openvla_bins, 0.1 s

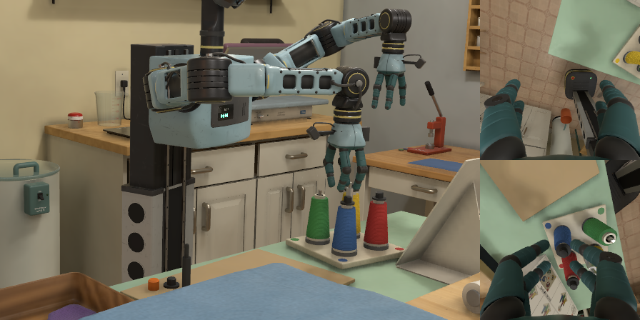R 228 50 1601, -2 98 19, -31 -18 93, 29, tips 19 -23 131, 19 23 131, -19 23 131, -19 -23 131. L 412 -159 2017, -4 98 19, -49 15 -86, 112, tips 19 66 131, 19 -66 131, -19 -66 131, -19 66 131. Base. Camera 524, 3 -98 -19

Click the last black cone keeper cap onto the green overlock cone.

108 133 118 128 128 128 68 128 128 128 128 128 128 128 128 128 128 128 128 128 128 128 128 128 128 255 128 128 128 128 128 128 128 128 128 128 128 128 128 128 128
